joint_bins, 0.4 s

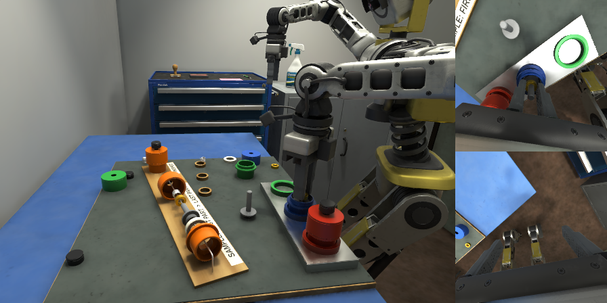R joints 137 38 -123 110 -56 79 -122, 391 -157 1045, 0 0 -100, 0 -100 0, 110. L joints 75 113 -82 136 90 -82 0, 225 411 902, 0 0 -100, -38 -92 0, 20. Torso joints 371. Base. Camera 218 941 1170, 28 -89 -35, -95 -30 3

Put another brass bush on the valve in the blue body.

128 128 128 128 128 128 128 255 127 128 127 128 127 129 128 73 128 128 128 128
